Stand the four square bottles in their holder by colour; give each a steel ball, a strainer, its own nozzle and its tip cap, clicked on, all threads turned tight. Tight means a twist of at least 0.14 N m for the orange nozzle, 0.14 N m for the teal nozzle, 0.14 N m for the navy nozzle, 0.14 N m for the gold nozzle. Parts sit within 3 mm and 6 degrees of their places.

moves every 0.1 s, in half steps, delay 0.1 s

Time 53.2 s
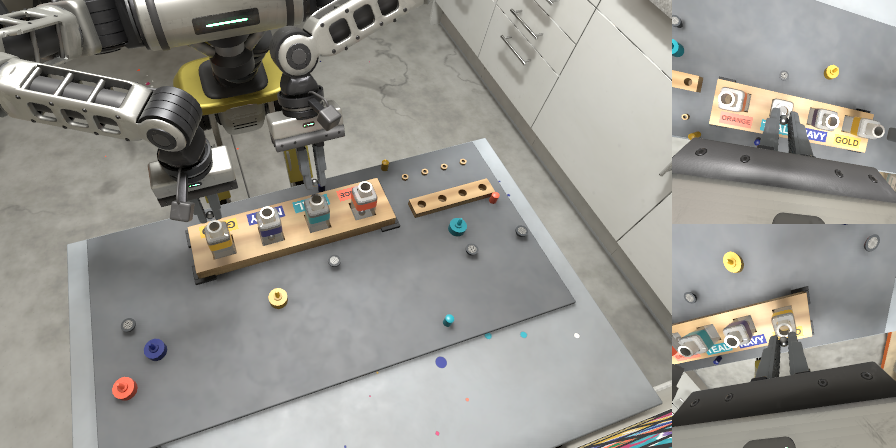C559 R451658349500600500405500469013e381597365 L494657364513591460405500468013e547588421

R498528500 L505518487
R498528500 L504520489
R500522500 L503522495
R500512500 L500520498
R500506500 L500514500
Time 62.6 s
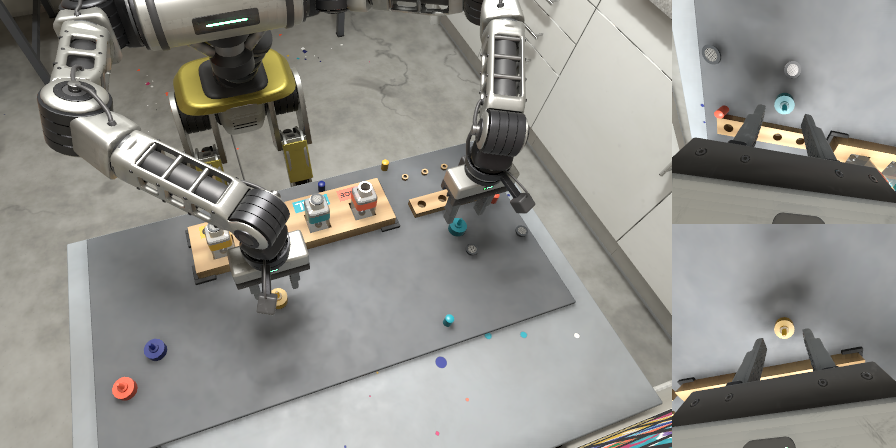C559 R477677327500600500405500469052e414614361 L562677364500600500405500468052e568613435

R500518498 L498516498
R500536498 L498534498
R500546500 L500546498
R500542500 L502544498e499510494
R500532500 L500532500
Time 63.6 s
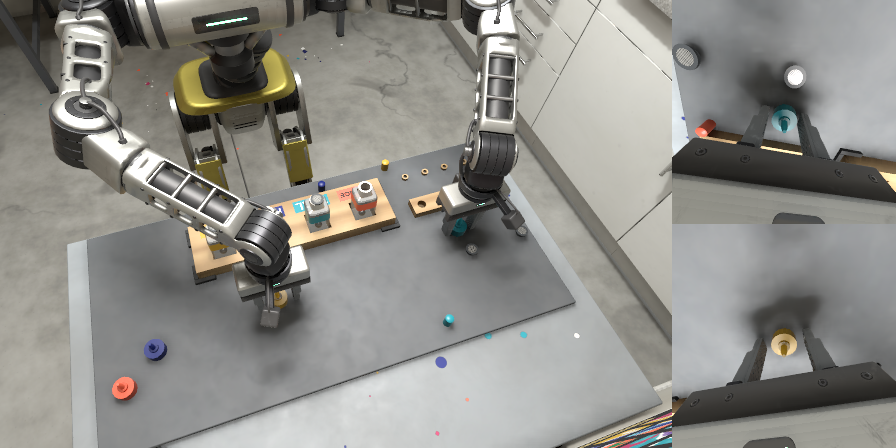C559 R477689326500600500405500469032e415620360 L562689363500600500405500468032e568616433

hold
R500498500 L500496500
R500492500 L498482500
R500486500500498500490 L492466500500496500490
R497474503500488500500 L465450501500478500500
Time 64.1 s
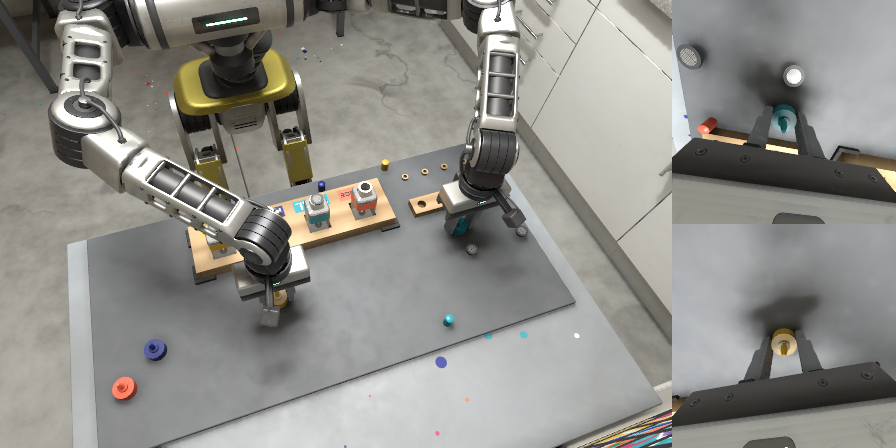C559 R477688326500600500405500468032e415619360 L561686363500600500405500468032e568616433

R492462507500474500500 L436438501500460500500
R485452511500444500500 L414436500500444500500
R480448518500414500500 L406440500500434500500
R475448521500396500500e462466498 L400444499502428502500e474456478
R472448525500388500500 L398446499502426502500e467452472
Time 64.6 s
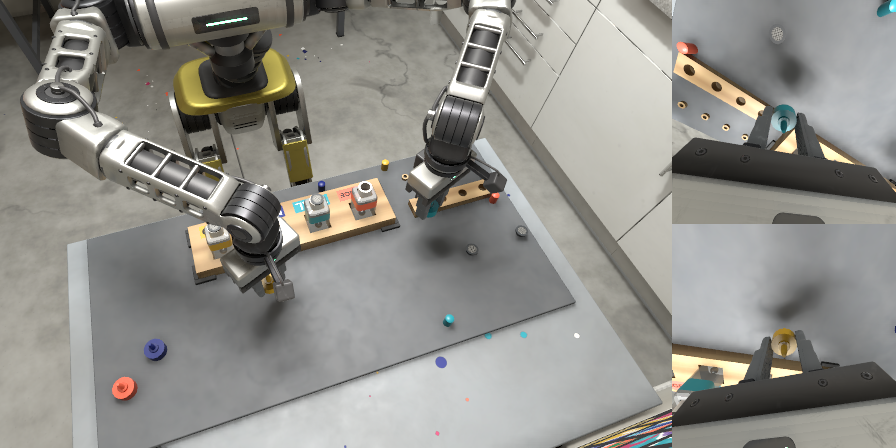C559 R473675330500600500440500420032e408612360 L539669363500600500434500425032e564605431

R470448526500386500500 L396450498500426500500
R467450528502384500500 L396454500500426500500
R467452528502384500500 L396456500500426502500
R467454530500386500500 L394458500500428502500
R465456529500386500500 L394462500500428500500
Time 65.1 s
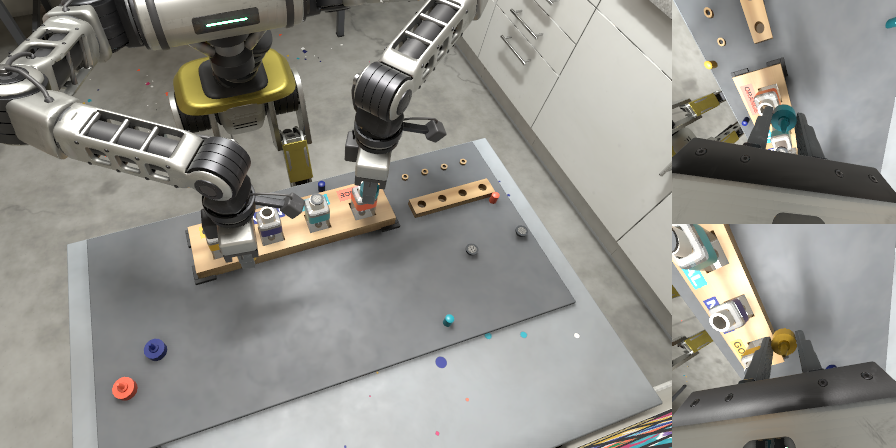C559 R464661337500600500541500409032e396607360 L511656363500600500496500400032e552593422

R465456531500386500500 L402470499500430500500
R464460533500386500500e460486506 L427486499500446502500e452470477
R464464533500384502500e459488508 L455500499502464502500
R467472530502384502500e466498505 L480502500500480502500
R470482524502386500500e471506502
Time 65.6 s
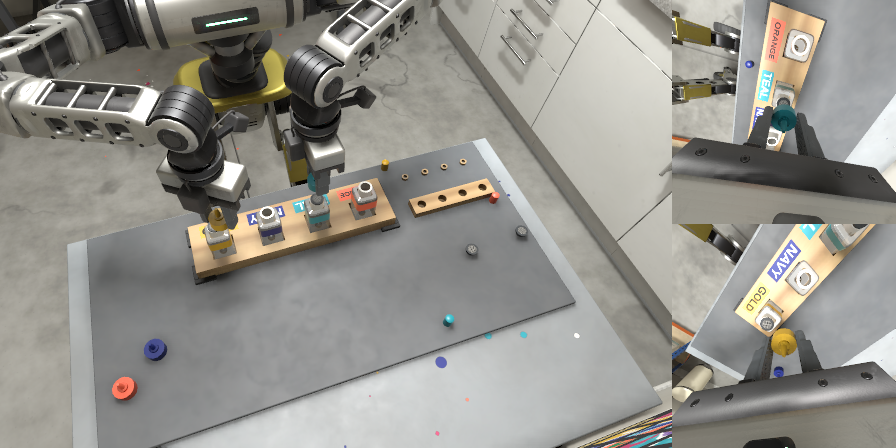C559 R455651346500600499600500492032e385605361 L494653363500600500538500407032e541587417

R477496520502388500500e473514500 L502500500500500500500
R485508513500392500500e484516499
R492514507500414500500
R495512503500444500500
R498506502500472500500
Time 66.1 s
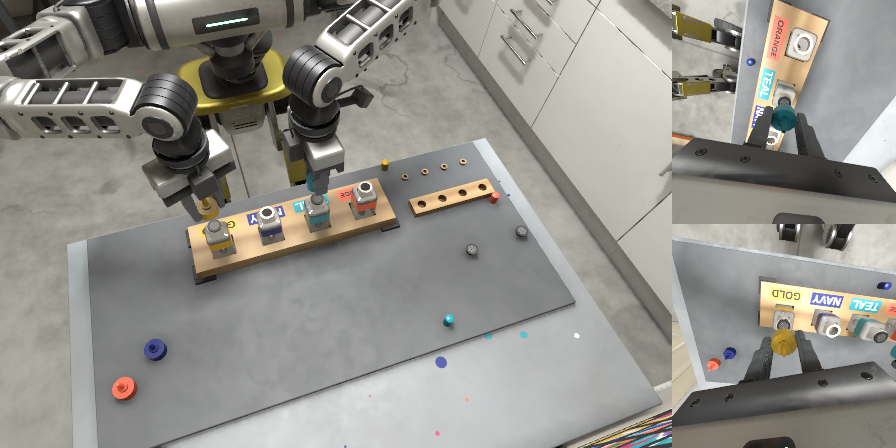C559 R451652349500600500575500566032e381608361 L494653363500600500538500408032e541587417

hold
hold
R500520500500500500500 L500518500
R500538500 L500536500
R500546500 L502546500
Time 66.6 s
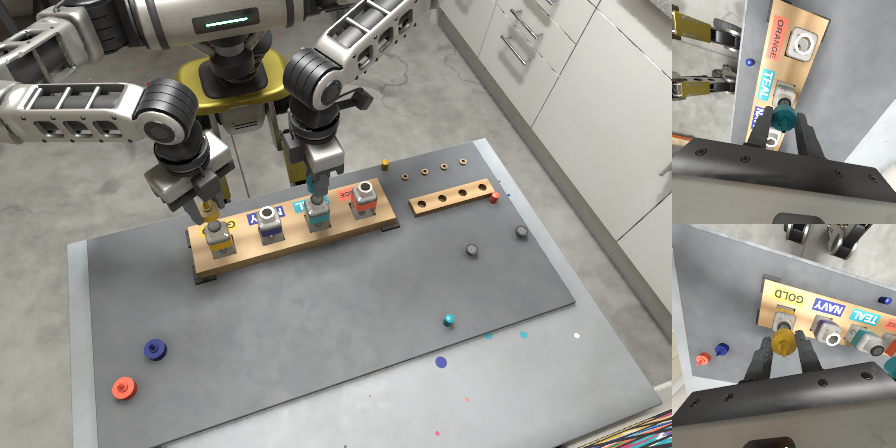C559 R451657349500600500569500572032e380610361 L494657363500600500538500407032e542588416

R500544500 L502544500
R500534502 L500534500
R500520500 L500522500
R500508500 L500510500
R500504500500508500500 L500502500500508500500
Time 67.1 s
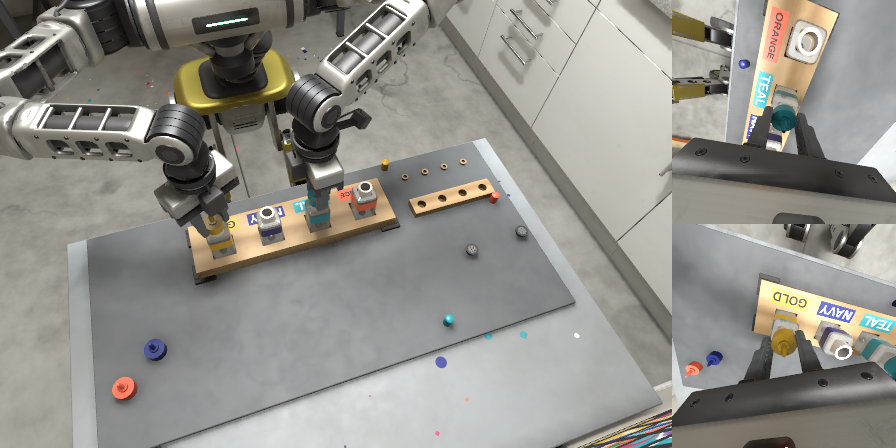C559 R451664349500600500569500572032e380614360 L494664363500600500538500408032e542591414

R500504500500550500500 L500502500500550500500
R500504500500594500500e502488502 L500502498500594500500
R500504500500616500500 L500502498500616500500
R500502500502620500500 L500502498500620500500
R500502500502622500500 L500502498500620500500e509520496
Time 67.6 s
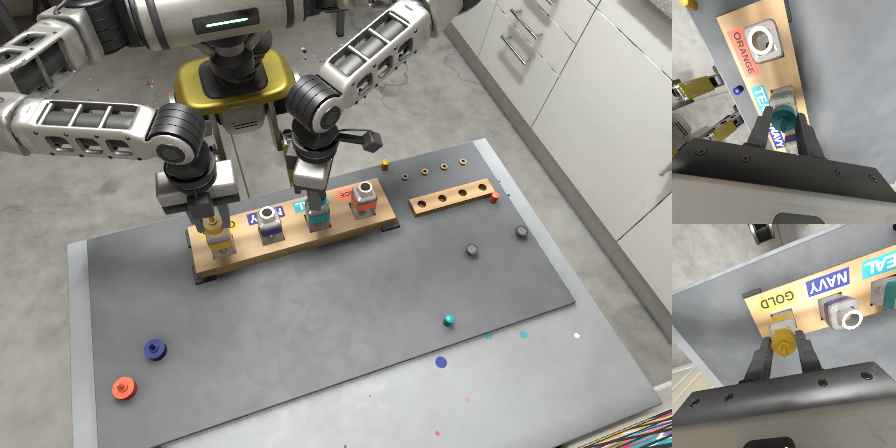C559 R451664349500600499599500512032e380612360 L494664363500600500471500404032e544595413

R500502500500622500500 L500502498500620500500
R500502500500622500500 L500502498500620500500
R500502498500620500500e503484503 L500502498500622500500
R500502498500620500500 L500502500500622500500
R500502498500622500500 L500502500500620500500
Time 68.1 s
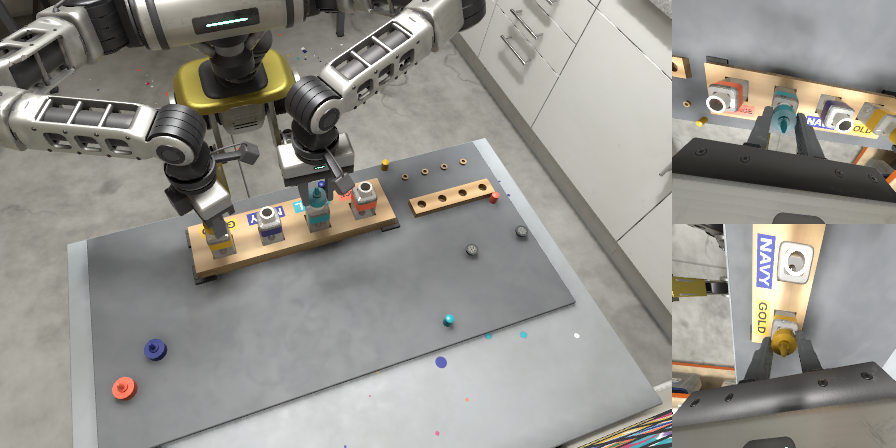C559 R451664349500600500545500411032e380608361 L494664363500600500400500496032e547602412

R500502498500622500500 L500502500500620500500e505516497
R500502498500620500500 L500502500500620500500
R500502498500620502500e503480505 L500502500500620500500
R500502498500620502500 L500502500500620500500
R498502500500622500500 L500502500500622500500
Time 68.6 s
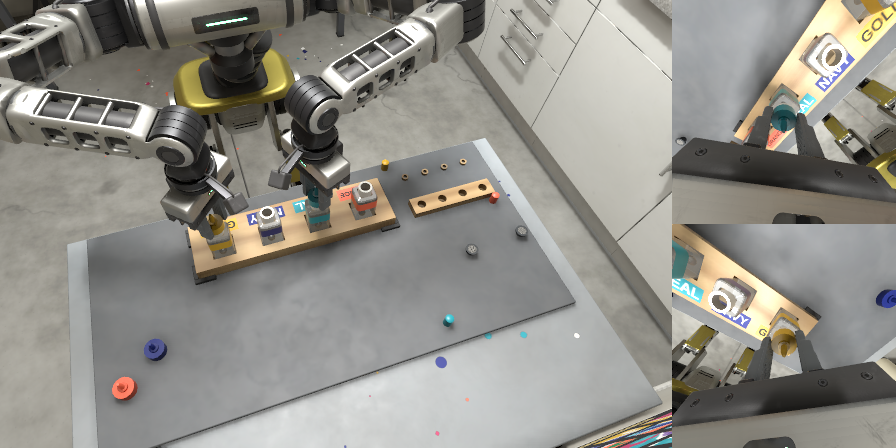C559 R451664349500600500448500414032e380606362 L494664363500600500442500582032e548606411

R498502500500622500500 L500500500500622500500
R498502500500620500500e505480507 L500500500500620500500e502510498
R500500500500620502500 L500500500500620500500
R498500500500620502500 L500500500500620500500
R498500500500620500500 L500500500500620500500
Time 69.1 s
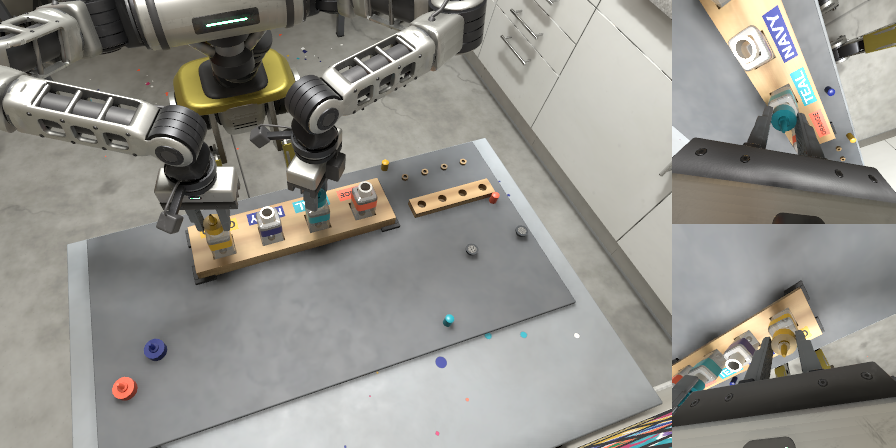C559 R451665349500600500402500520032e381600364 L494664363500600500557500582032e549611410

R498500500500620500500 L502500500500620500500
R500500500500622502500e509474508 L502500500500622500500e500506500
R500500500502622502500 L500500500500622500500
R500500500500612500500 L500500500498612500500
R498500500500570500500 L500500500498570498500
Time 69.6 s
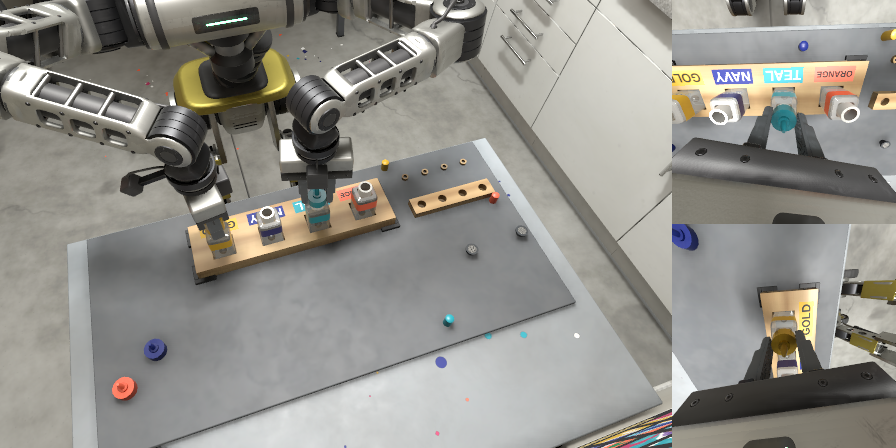C559 R451665349500600500464500593032e382596365 L494665364500600500600500496032e549613410

R500500500500526500500 L500500498500526498500
L500500498
R500500500500500502500 L500500498500500500500
hold
R500500500500492500510 L500500500498492500510
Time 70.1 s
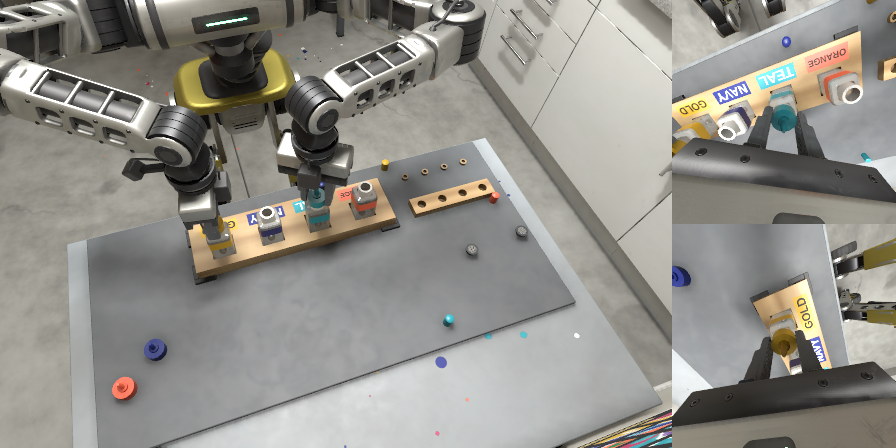C559 R451665349500600500484500599032e382594366 L494665363500600501597500475032e549614410

R500500500500452500500 L500500500498452500500
R500500500500408500500 L500500498500408500500
R500500498500386500500e497516493 L500500498500386500500e498486502
R500500500500382500500 L500500500500382500500
R500500500500382500500 L500500502500382500500
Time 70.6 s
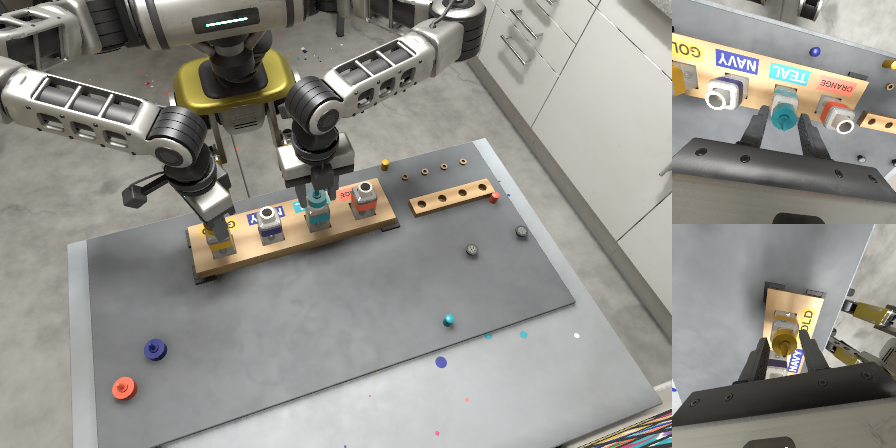C559 R451665349500600500419500559042e381598364 L494664363500600500586500551042e549612410

R500500500500380500500 L500500500500382500500
R500500500500380500500 L500502500500382500500e497482503
R500500500500382500500 L500500500500380500500
R500500500500382500500e495512497 L500498500500380500500
R500500500500382498500 L500500500500382500500
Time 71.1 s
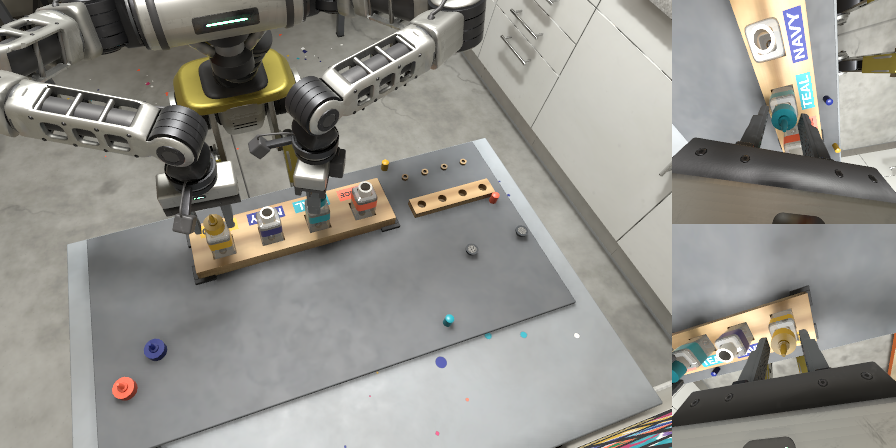C559 R451665349499600500411499454042e381603363 L494664363500600500494500600042e548608411

R500500500500382498500 L500500500500382500500
R500502500500382500500 L498500500500382500500
R500500500500380500500 L500500500500382500500e495480503
R500500500500380500500 L500500500500382500500
R500500500500382500500e500508498 L500500500498382500500
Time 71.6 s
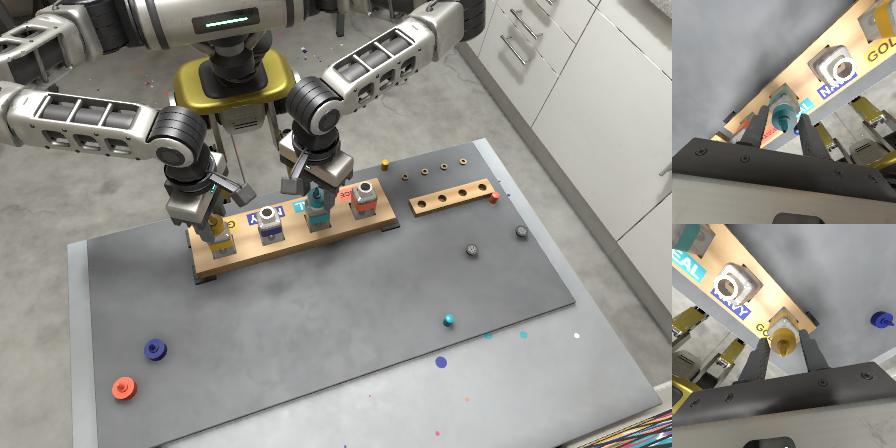C559 R451665349500600500500500400042e380608361 L494664363500600500408500540042e547604411

R500502500500382500500 L500500500500380500500
R500500500500382500500 L500500500500380500500
R500500500500382500500 L500500500500382500500e493478505
R500500500500382500500 L500500500500382500500
R500500500500380500500 L500500500500382500500
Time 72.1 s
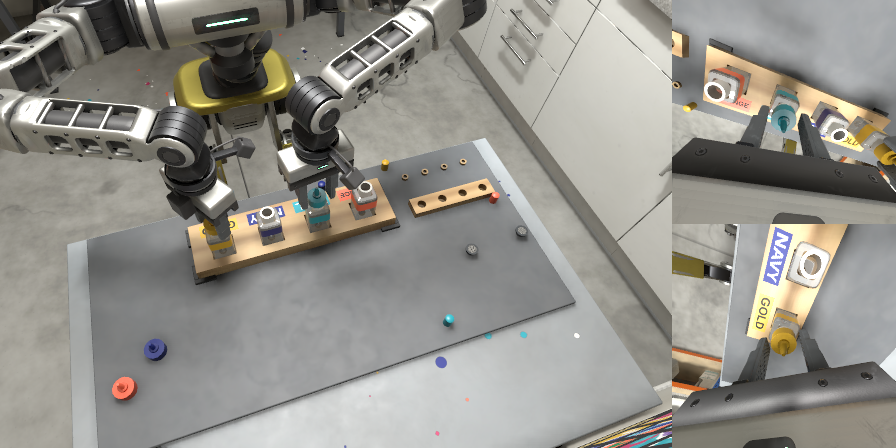C559 R451665349500600500589500454042e380611360 L494665363500600500423500437042e546599413

R500500500500380500500e500508498 L500500500500382500500
R500500500500388500500 L500500500500388500500
R500500500500422500500 L500498500500420500500
R500502500502458500483 L500500500502458500483
R500500500500482500500 L500500500500482500500
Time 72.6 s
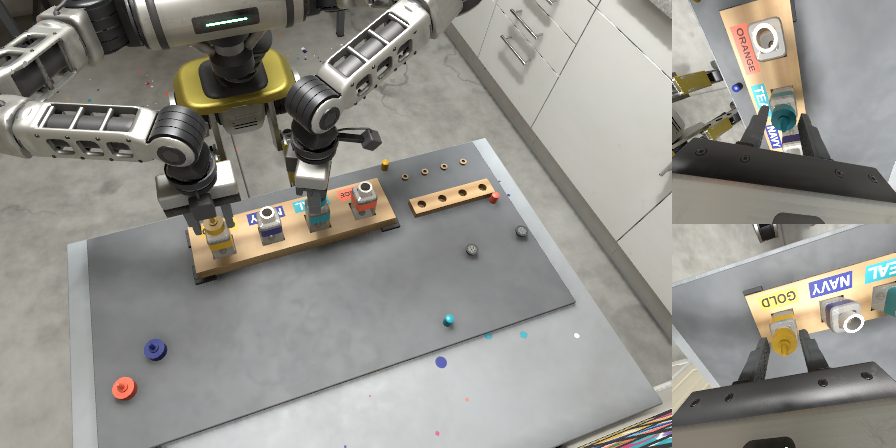C559 R451665349500600500594500534032e380613360 L494664363500600500493500400040e544595413

hold
L500500500500500500500
R500500500500510500500 L500500500500510500500
R500500500500550500490 L500500500500550500500
R500500500500594500500e500486502 L500502500500594500490e507514497
